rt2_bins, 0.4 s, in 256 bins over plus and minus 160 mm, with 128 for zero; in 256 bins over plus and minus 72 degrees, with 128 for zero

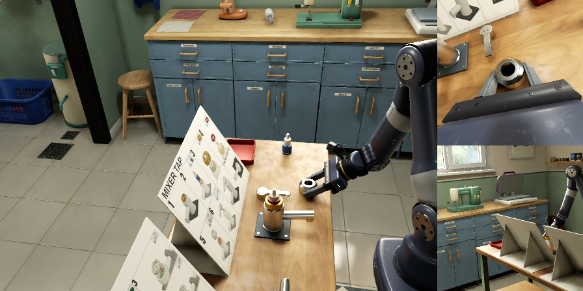R 328 -280 820, 78 -11 -62, -14 -99 0, 56. Camera 501 655 1649, 9 -81 -58, -100 -7 -6

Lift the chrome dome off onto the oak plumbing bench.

0 127 129 128 128 128 128 149
